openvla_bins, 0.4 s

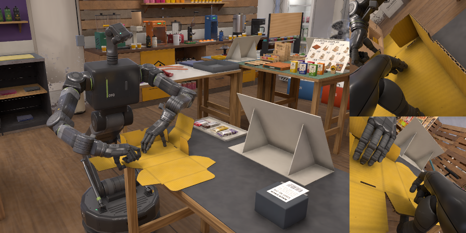R -176 202 1351, 51 78 36, 84 -54 -1, 28, tips 16 17 106, 16 77 108, 6 44 74, -10 40 66, -21 39 60. L -98 144 1521, -1 96 29, 86 -15 49, 96, tips 15 11 123, 21 -104 125, 4 -104 126, -12 -105 122, -28 -102 104. Base. Camera 643, -2 -95 -32

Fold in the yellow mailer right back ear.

139 104 127 129 127 131 73 128 128 128 128 128 128 128 128 128 128 128 128 128 128 128 128 128 128 128 128 128 255 127 128 128 128 128 128 128 128 128 128 128 128 128 128 128 128 128 128
